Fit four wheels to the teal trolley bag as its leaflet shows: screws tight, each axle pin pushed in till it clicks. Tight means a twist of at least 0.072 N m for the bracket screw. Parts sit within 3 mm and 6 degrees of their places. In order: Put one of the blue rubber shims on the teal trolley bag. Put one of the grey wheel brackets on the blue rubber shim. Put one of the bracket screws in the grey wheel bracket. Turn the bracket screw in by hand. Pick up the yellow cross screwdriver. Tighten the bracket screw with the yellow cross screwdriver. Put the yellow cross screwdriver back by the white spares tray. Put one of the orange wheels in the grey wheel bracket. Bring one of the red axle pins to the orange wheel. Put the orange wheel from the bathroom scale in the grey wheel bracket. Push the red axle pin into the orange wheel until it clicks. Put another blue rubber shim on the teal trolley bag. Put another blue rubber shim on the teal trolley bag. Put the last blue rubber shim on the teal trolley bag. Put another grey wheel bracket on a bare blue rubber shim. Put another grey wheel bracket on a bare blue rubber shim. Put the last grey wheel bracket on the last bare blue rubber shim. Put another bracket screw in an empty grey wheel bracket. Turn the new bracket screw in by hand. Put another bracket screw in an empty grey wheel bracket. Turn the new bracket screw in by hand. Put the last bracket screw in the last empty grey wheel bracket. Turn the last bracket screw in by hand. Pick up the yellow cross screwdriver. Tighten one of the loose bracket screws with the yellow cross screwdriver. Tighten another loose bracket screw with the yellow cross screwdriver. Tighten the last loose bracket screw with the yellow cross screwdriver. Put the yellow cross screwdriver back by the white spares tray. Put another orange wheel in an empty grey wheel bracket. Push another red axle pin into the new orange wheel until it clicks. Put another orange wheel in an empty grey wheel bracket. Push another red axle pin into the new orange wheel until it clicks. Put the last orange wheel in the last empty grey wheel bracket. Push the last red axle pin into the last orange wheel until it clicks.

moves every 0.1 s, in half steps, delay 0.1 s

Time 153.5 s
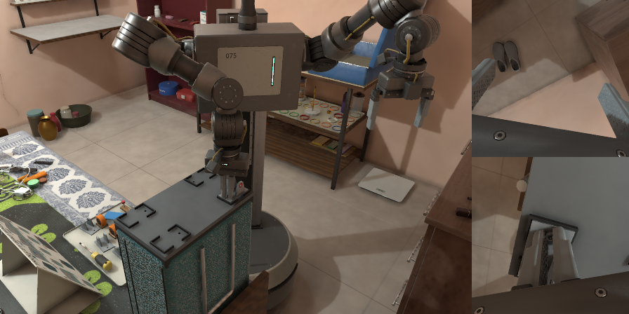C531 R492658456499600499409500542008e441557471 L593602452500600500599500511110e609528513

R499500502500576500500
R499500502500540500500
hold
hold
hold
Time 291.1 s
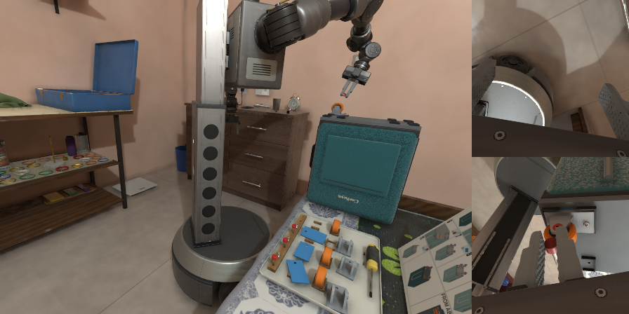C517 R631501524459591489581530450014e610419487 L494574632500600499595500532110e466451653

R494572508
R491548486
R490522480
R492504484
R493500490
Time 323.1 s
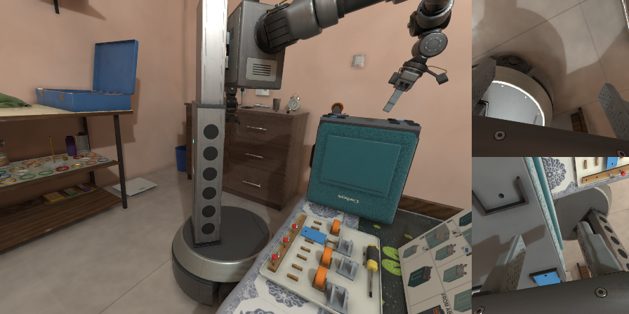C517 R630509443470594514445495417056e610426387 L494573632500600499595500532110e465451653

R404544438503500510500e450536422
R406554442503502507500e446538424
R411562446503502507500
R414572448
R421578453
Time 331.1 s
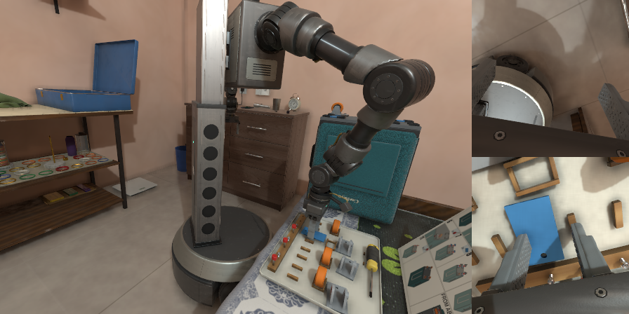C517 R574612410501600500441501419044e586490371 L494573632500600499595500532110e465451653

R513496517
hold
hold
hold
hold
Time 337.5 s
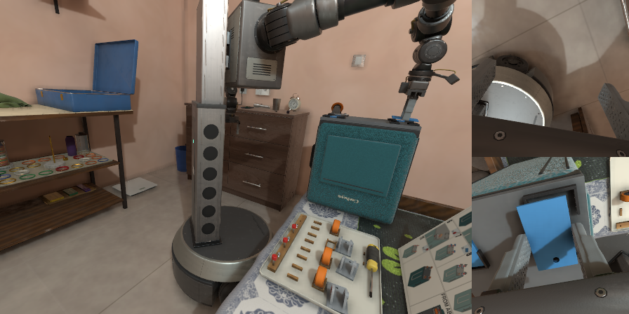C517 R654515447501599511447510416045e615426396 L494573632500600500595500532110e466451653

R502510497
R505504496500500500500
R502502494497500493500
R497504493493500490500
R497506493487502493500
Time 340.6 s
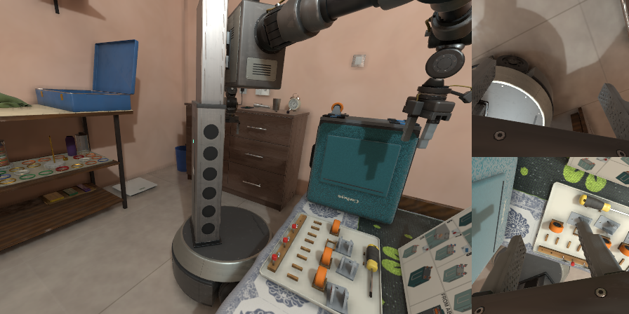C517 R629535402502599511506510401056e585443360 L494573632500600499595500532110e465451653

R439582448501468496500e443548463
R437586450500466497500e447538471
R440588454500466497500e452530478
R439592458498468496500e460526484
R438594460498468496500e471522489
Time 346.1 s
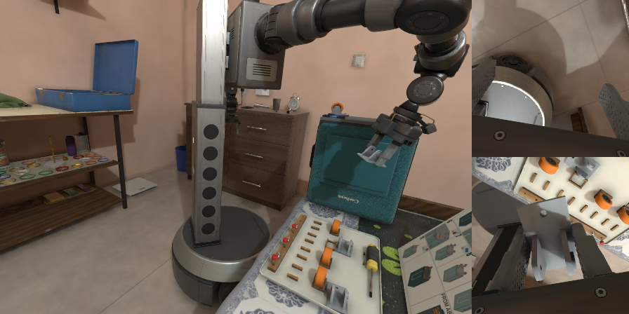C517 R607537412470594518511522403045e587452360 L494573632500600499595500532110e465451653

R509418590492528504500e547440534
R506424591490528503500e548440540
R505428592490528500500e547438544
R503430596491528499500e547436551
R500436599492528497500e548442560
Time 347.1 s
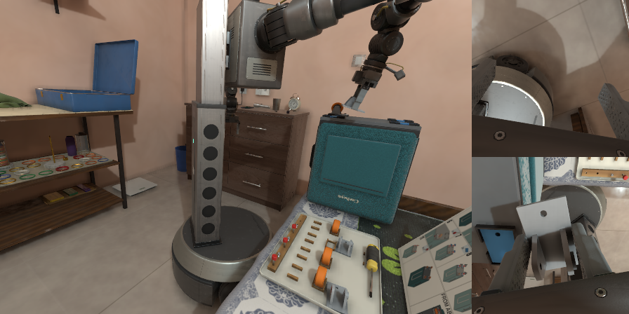C517 R608505462485598513464507407045e613423393 L494573632500600499595500532110e465451653

R492506607492528484500e549470634
R492528586492526484500
R496544554492520487500
R498542523497514490500
R499524504
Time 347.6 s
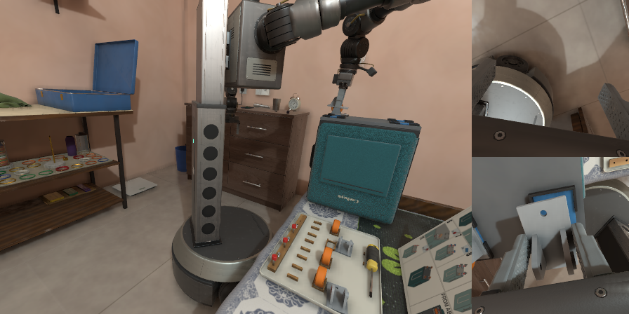C517 R606511480498600507448505415045e622422419 L494574632500600499595500532110e465451653

hold
hold
hold
R492508497502500497500
R485518489506500495500
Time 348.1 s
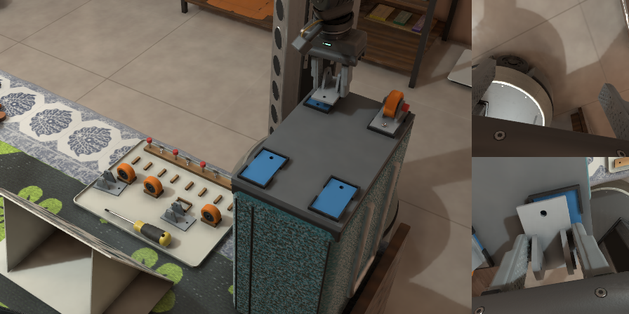C544 R544671466509600500416507554045e483581450 L697732577499600500531500405110e718609605

R488520514
R492514504500500497500
R497506498
R496502495
R494502498495500504500
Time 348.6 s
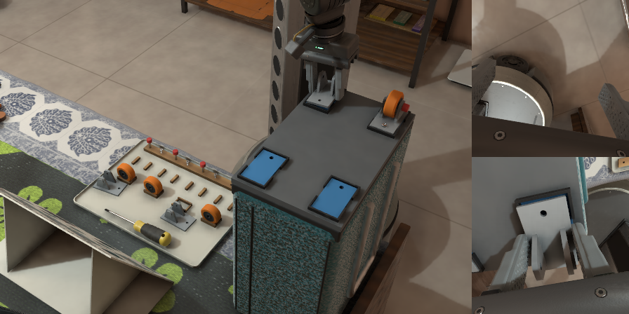C544 R542675468511599498417510554045e480584450 L696732577499600500531500405110e718609605

R494504501490500507500
R494506501494500513500
R497504500502500514500
R500504500508500513500
R500504500507500510500
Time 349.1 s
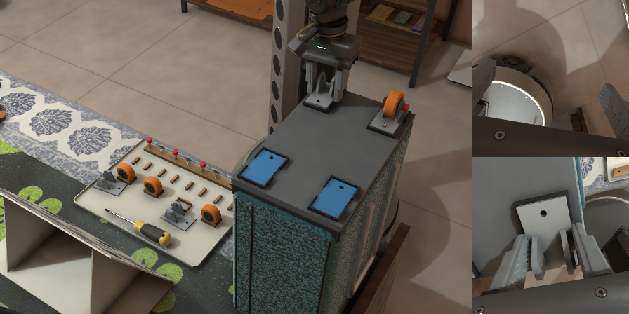C544 R541676468503600496416504554045e488583449 L697732577499600500531500405110e718609605

R500502500
R500500500500500503500
hold
hold
R500500500500500500511
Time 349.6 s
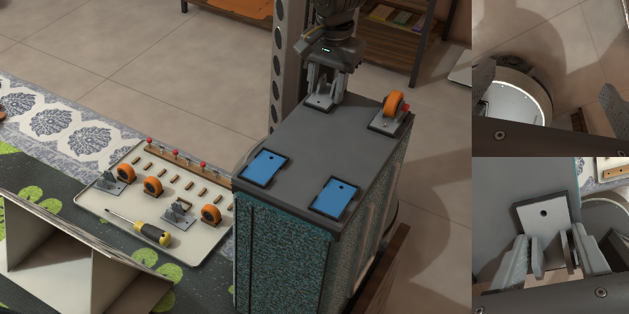C544 R541676468499600499416500554045e490583448 L696732577499600500531500405110e718609605

hold
hold
hold
R500492500
R500456500
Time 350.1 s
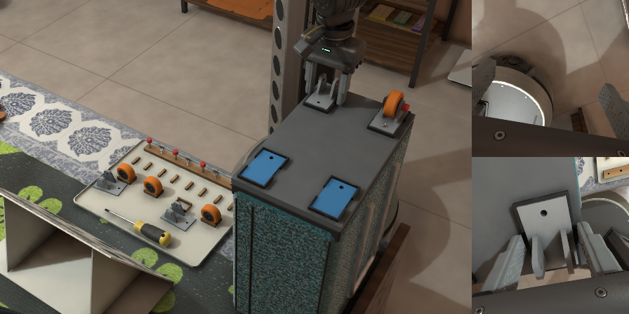C544 R542676468499600499416500554056e490582449 L696732577499600500531500405110e718609605

R495420497500502500500e478418531
R475422480503512495500e441420542
R449452461507522493500e402464538
R420482446514530490500e373512535
R403500444514534490500
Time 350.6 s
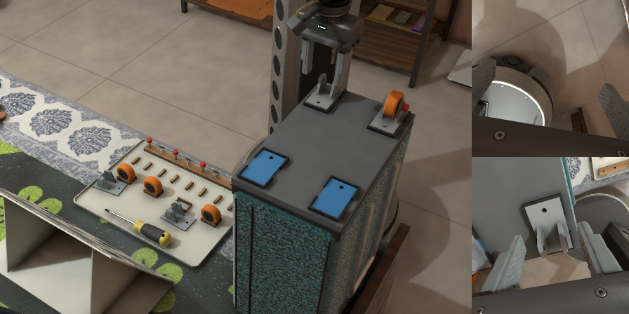C544 R533662461503600503424500565056e472572457 L697732577499600500531500405110e718609605

R396516456513536492500
R395528472513536495500
R394542487512538496500
R395554497511538498500
R398566506510538500500e419554553
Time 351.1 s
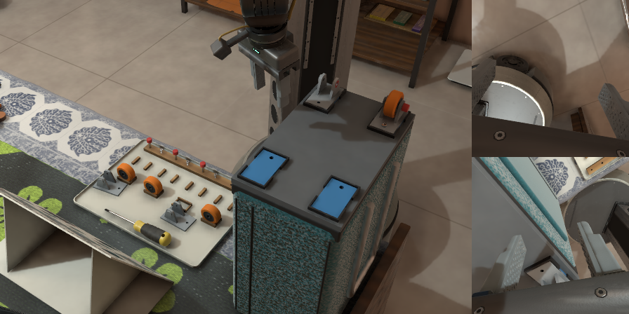C544 R506670454511599513448495585056e444585469 L697732577499600500531500405110e718609605

R406572515510536500500e429558552
R413576522509536501500e436562553
R419580528507536505500
R425584530505536506500
R430588534505536506500
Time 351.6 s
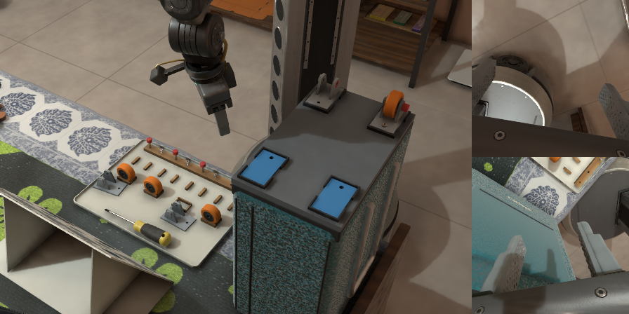C544 R485689460514598516478488597056e428600482 L696732577499600500531500405110e718609605

R436594535504538508500
R439596538501536508500e471550541
R445598537500536510500e479546537
R447600536500536510500e484542530
R453602535497538510500e491538520
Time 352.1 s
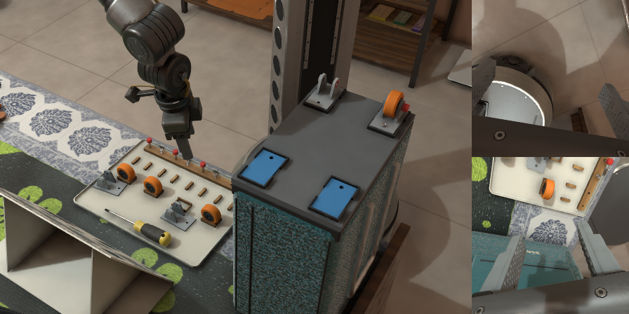C544 R470714469512598514510485598056e422611491 L696732577499600500531500405110e718609605

R457606533495538511500e495538514
R464608531494536513500e503544502
R469610527494536513500e511548491
R475610522491536513500e521554481
R481606513489534512500e523558482
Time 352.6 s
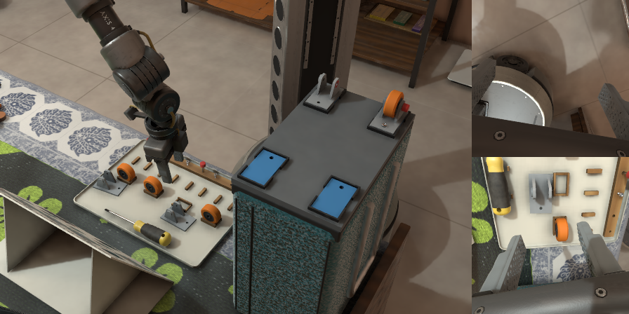C544 R461739476506600508539491591056e424623490 L696732577499600500531500405110e718609605

R487592508487528511500
R495570504490522507500
R500538500
R500514500
R500502500500500500500
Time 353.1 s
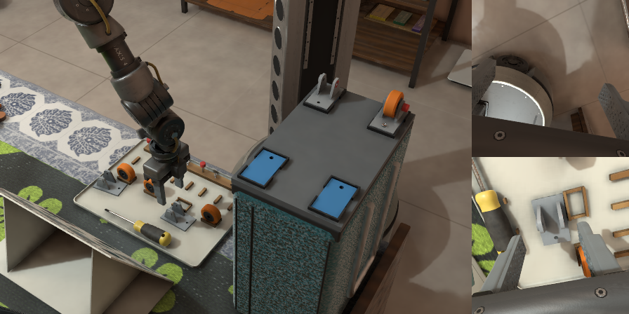C544 R459757478500600500556500583056e428633487 L696732577499600500531500405110e718609605

hold
hold
R500498500500500500488
hold
hold
hold
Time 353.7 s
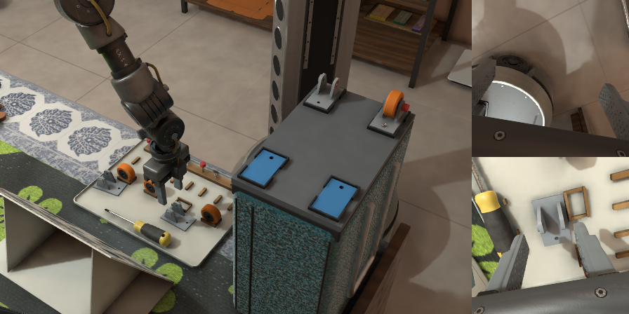C544 R459757478500600500556500583044e428633487 L696732577499600500531500405110e718609605

R501514498
R506538495499502502500
R507554493
R503556495
R500546500
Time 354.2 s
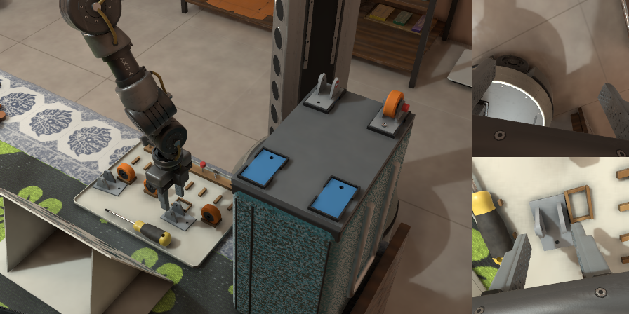C544 R460764477499600500557501582044e432640485 L696732577499600500531500405110e718609605

R499534502
R500520500
hold
hold
hold
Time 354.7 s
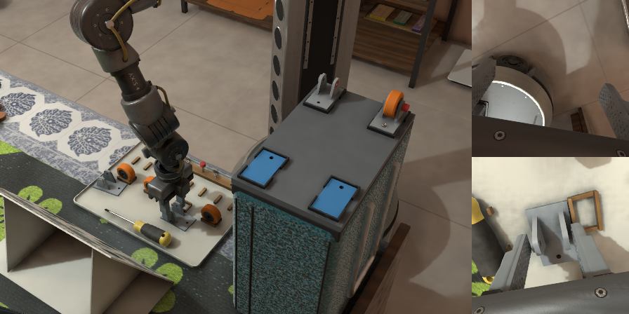C544 R460771477499600500557501582044e435644484 L696732577499600500531500405110e718609605

R499500502500500500460
R500500500500500500460
R500500500500500500460
R500500500500500500460
R500500500500500500490
R500500500500500500490
R500488500500500500490
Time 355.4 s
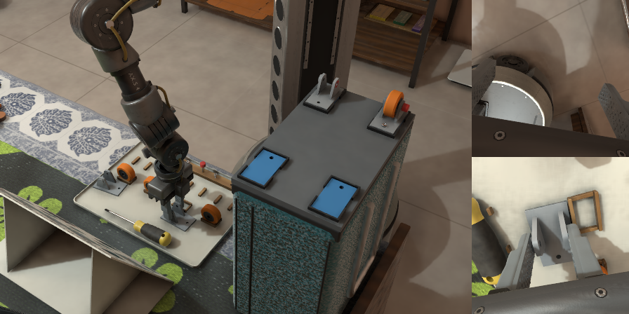C544 R460771477499600500557501582035e435644484 L696732577499600500531500405110e718609605

R500464500
R500438500501494498500
R503418502508484496500e470440508
R507402505512474494500e469430510
R510390503513468492500
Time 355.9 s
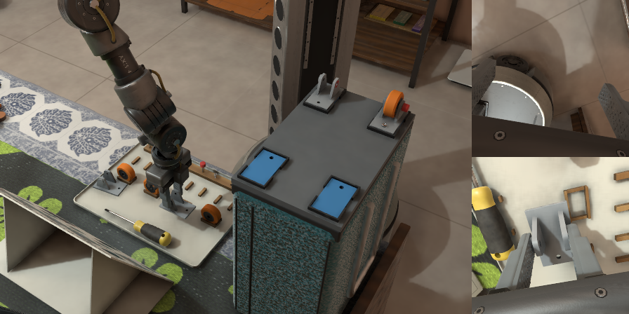C544 R461755477502600503549496587035e428632486 L696732577499600500531500405110e718609605

R513386502513468492500
R517382500513466492500
R521382498510466493500
R525384496509466491500
R530386492509468491500
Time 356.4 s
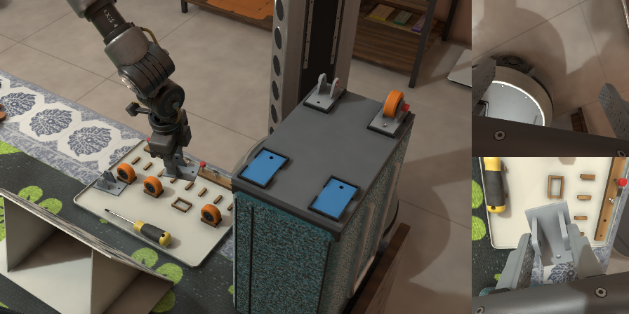C544 R465725477506599513521486597035e421617493 L696732577499600500531500405110e718609605

R534386487507466490500
R537388482506466492500
R542392478503468492500
R548394473503468492500e516468467
R552400468501466491500e524458458
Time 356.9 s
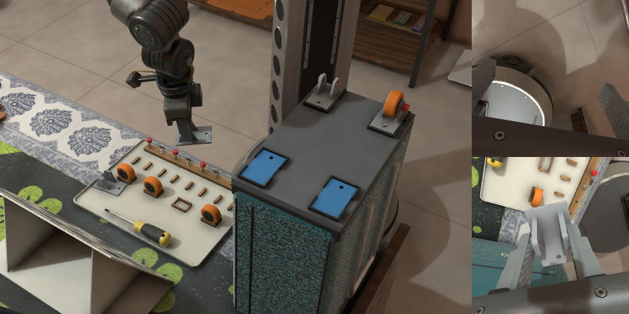C544 R475698472509598518492483598035e421610491 L696732577499600500531500405110e718609605

R556402459500466493500e533446447
R561408452499466492500e542436444
R564414445497468493500e552424441
R567420440495468494500e560412442
R570428432492468494500e569414444
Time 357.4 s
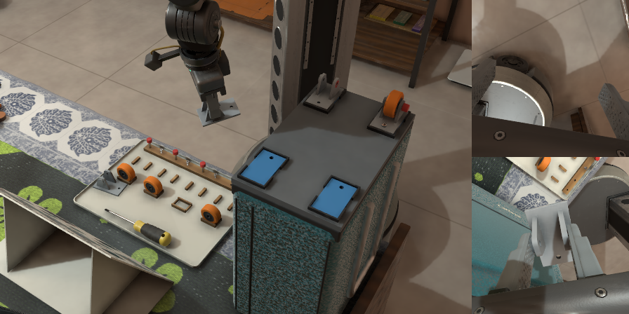C544 R491673458510598518461487591035e432593478 L696732577499600500531500405110e718609605

R572438426492468494500e573432446
R571448420492468494500e573450449
R572456416489466495500e577458449
R574466413488466496500e583464451
R575474408485468497500e587470454
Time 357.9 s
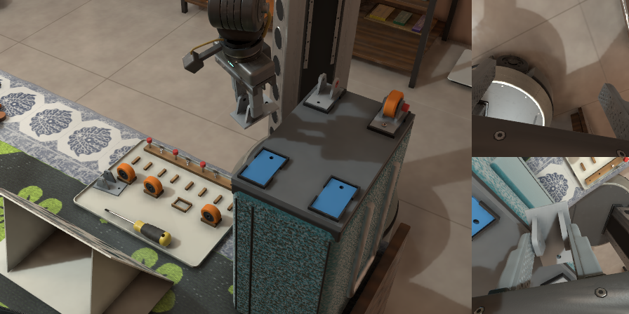C544 R508662440509599513438495578035e452579464 L696732577499600500531500405110e718609605

R573482407485468497500e589478457
R570490405484468498500e593484458
R568498401484468501500e597492460
R567506398484472501500e601496464
R565514401487480501500
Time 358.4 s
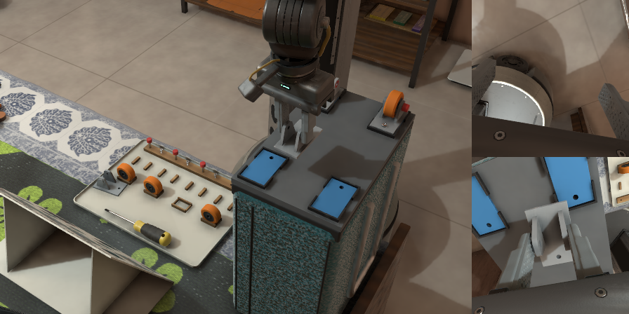C544 R526660415507600504419504558035e477576454 L696732577499600500531500405110e718609605

R563518405
R554522416
R540526433497500500500
R524522456
R511512478
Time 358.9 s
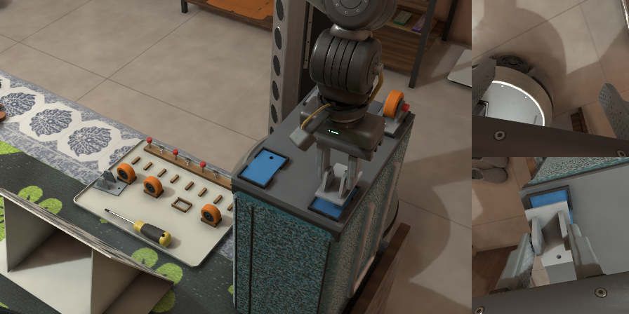C544 R538665396507600501416505554035e500581448 L697732577499600500531500405110e718609605

hold
hold
hold
hold
hold
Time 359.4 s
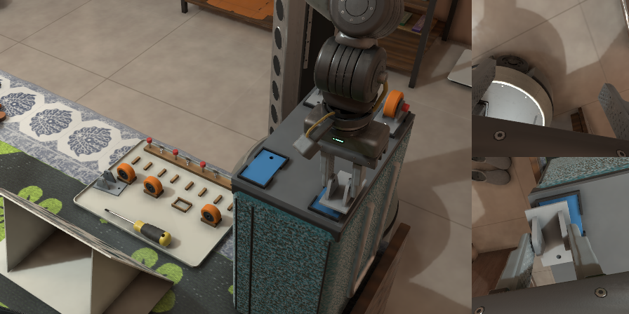C544 R538666396507600500416506555035e501582448 L696732577499600500531500405110e718609605

R491508509498500496500
R484516516496500492500
R485518514496500492500
R492514504
R497508498
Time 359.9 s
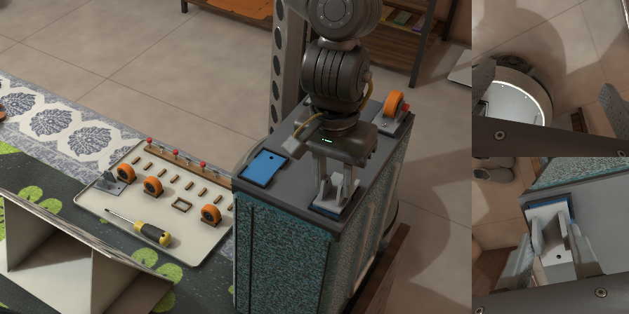C544 R536669398511599498417511554035e493583448 L696732577500600500531500405110e718609605

R498504496499502502500
R497502500495502504500
R495502504490500507500
R496504502495500511500
R498504499502500514500
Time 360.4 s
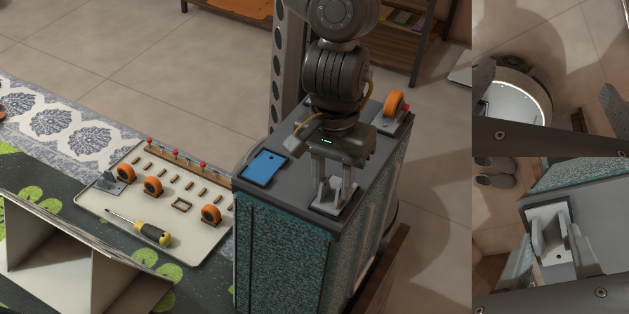C544 R536670398507600494417509554035e493583448 L696732577499600500531500405110e718609605

R501504498507500515500
R504504498506500512500
hold
R500500500500500503500
hold
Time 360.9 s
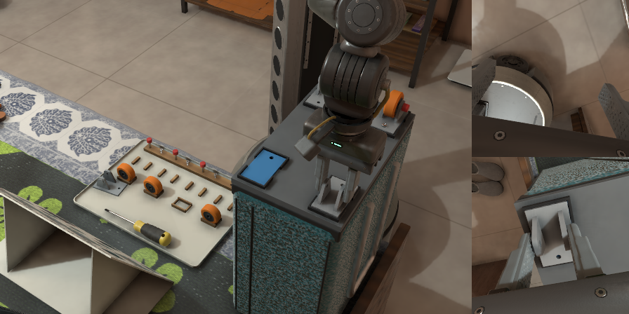C544 R536670398499600498416500554035e501583447 L696732577499600500531500405110e718609605

hold
hold
R500500500500500500510
R500500500500500500509
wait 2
R500488500
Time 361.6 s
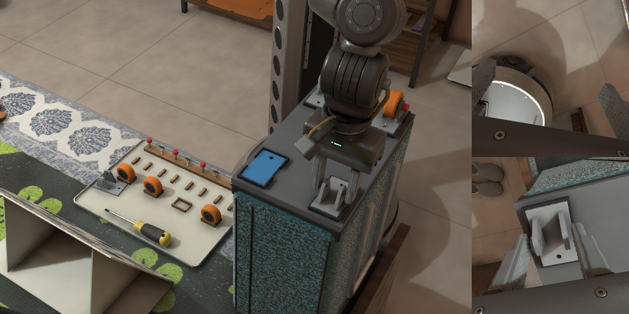C544 R536670398499600498416500555044e502583447 L696732577499600500531500405110e718609605

R500466500
R498438503
R494416508
R479410527
R460422550e436432531
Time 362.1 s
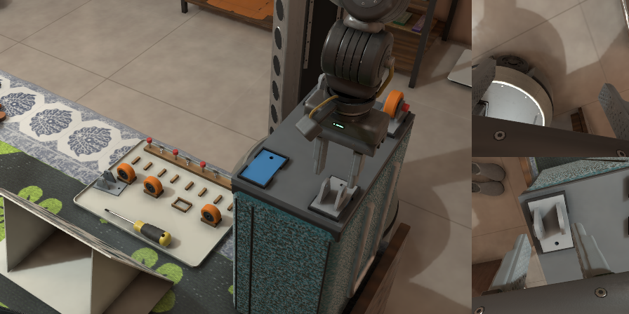C544 R535657399499600498416500555044e499574450 L696732577499600500531500405110e718609605

R439450572e401444536
R424486586e383470535
R421518591e378500531
R423538588e386516530
R426550585503506500500e396528529
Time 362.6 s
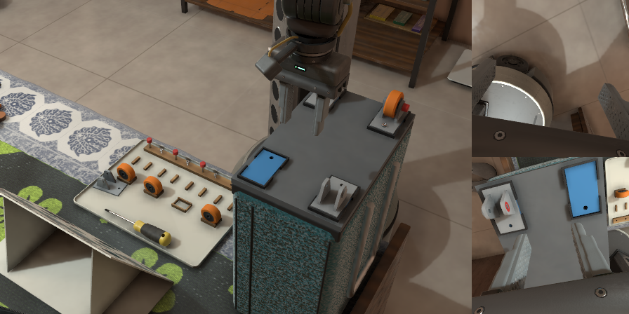C544 R519651418499600497416501554044e472568459 L696732577499600500531500405110e718609605

R425556582503514500500e403534530
R425560579502522501500
R426562577502528501500
R427566576502530501500
R428568574500530500500
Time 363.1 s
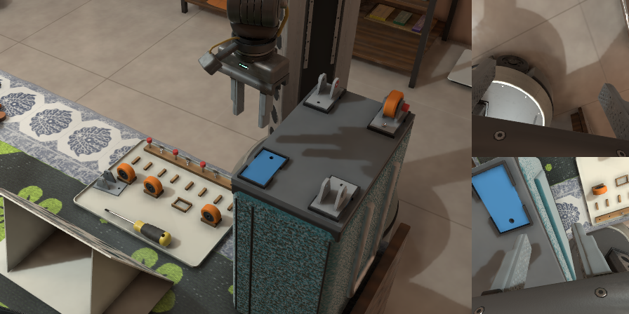C544 R499667440498600498428500569044e449578467 L696732577499600500531500405110e718609605

R429570572500530500500
R428570571500530500500
R427570568502530501500
R428570567502530501500
R427572566500530500500
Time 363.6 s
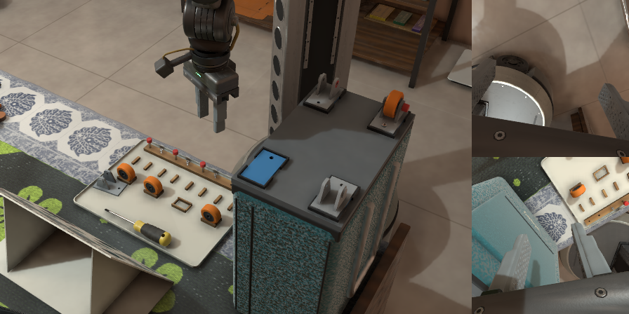C544 R481685457498600499449500586044e431594480 L696732577499600500531500405110e718609605

R429572565500530500500
R427574566500532500500e440570585
R426576563500532500500 Le501500498
R425574562500530500500
R426574560500530500500
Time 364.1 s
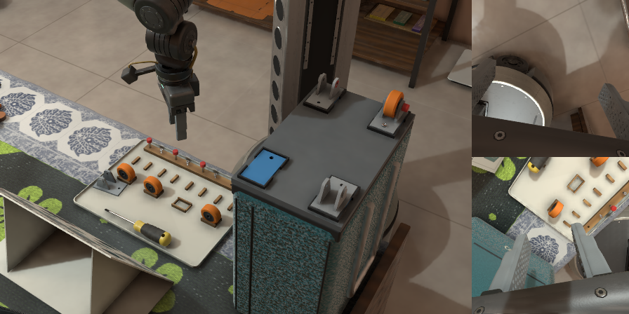C544 R464702472498600499471500596044e417609501 L696732577499600500531500405110e718609605

R426576560500530500500e468526590 Le501504498
R423576561497530500500
R421576557497530500500e479500568
R422576555498530499500e489486539 Le499504502
R421574552500530500500e494484515
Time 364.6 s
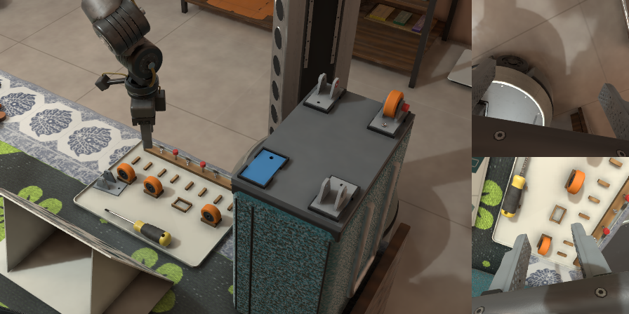C544 R445722487498600499497500600044e411611519 L696732577499600500531500405110e718609605

R420574551500532500500e497492500 Le503500500
R419576548498532499500e500500486
R419578548498530499500e505510472
R421578542498528499500
R422578538500530497500
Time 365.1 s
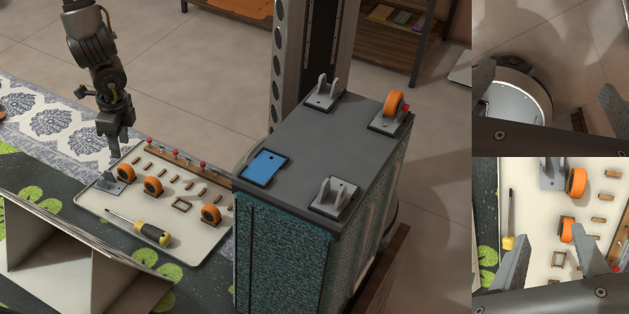C544 R423743500499600500527500596044e412613514 L696732577499600500531500405110e718609605

R432572530500526497500e518552464
R452562520500522500500e515556476
R472546512500514500500
hold
R496504502
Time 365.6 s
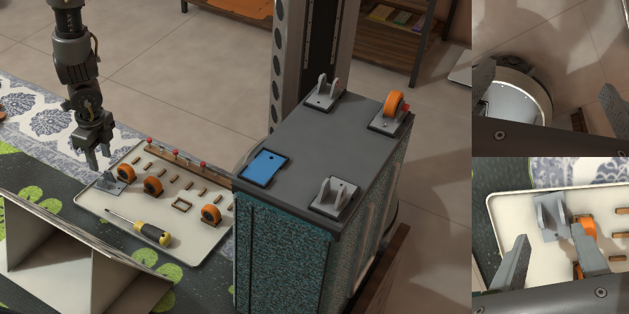C544 R412757505500600500542500591044e415624508 L696732577499600500531500405110e718609605

hold
hold
R506524499499502502500
R510548497
R508558499
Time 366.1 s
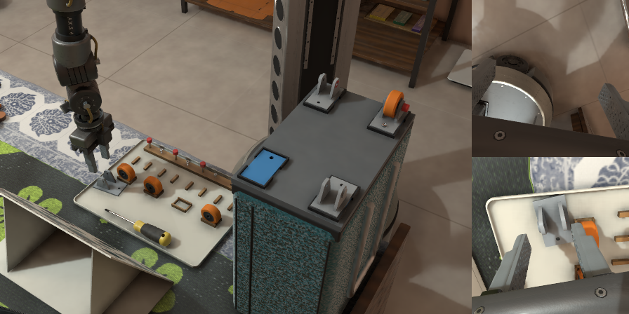C544 R413760505500600499543501590044e417629506 L696732577499600500531500405110e718609605

R503552500
R500540500
R501528498
R500512500
R500504500
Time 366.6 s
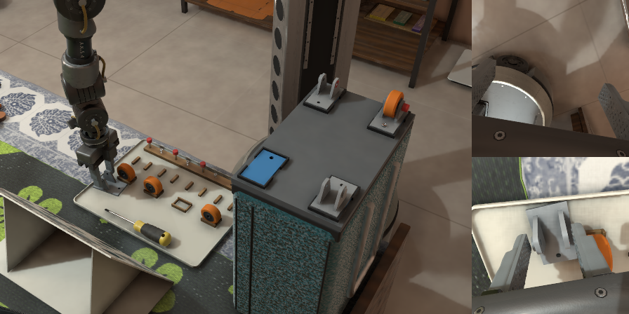C544 R413771505500600500543501590044e420638504 L696732577499600500531500405110e718609605

hold
R500500500
hold
R500500500500500500460
R500500500500500500460
R500500500500500500460
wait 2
R500500500500500500461
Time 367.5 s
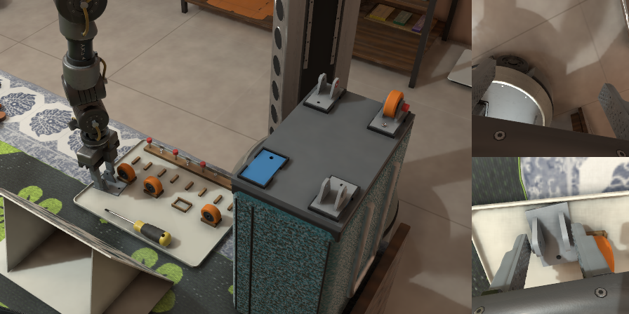C544 R413771505499600499543501590036e420638504 L696732577499600500531500405110e718609605

hold
hold
R500488500
R500464500
R507450483502496494500
R520452455505488486500
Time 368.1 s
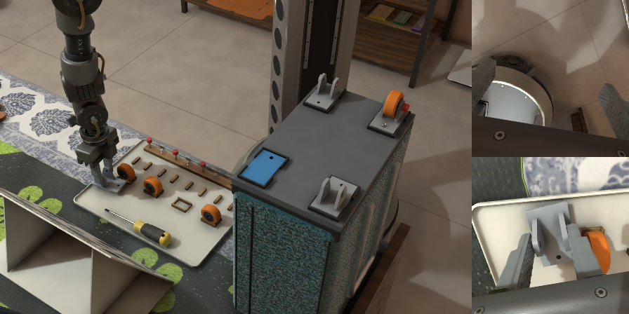C544 R414764503502600500541499591035e418632505 L696732577499600500531500405110e718609605

R533454425506480477500
R540450413508476474500
R546442410507476473500
R553436415504476473500
R555430419503476475500
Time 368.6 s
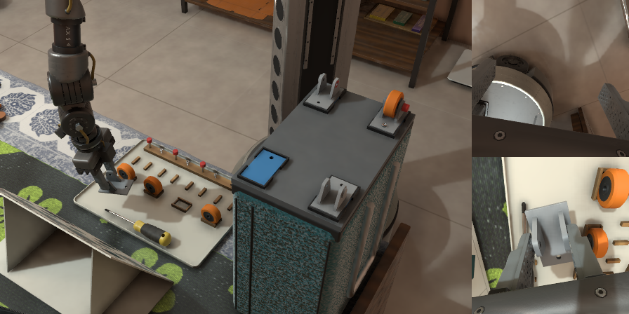C544 R424751484521598507522489597035e417624503 L696732577499600500531500405110e718609605

R554428423502476477500
R556426424501476478500
R557424430499476480500
R557422433498476482500e510480475
R561420435495476482500
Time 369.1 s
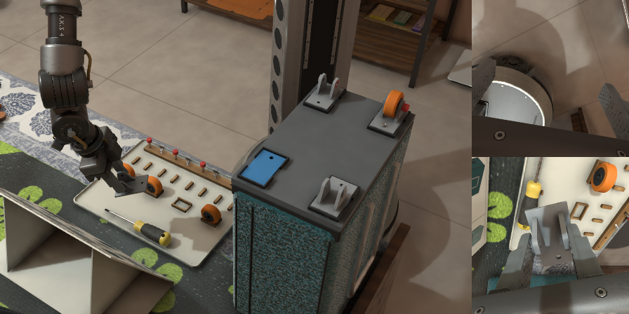C544 R439730464537592513497487599035e418619499 L696732577499600500531500405110e718609605

R561418435494476484500
R560416439495476487500
R559416444493478490500
R561416445491478491500
R560416447491478491500
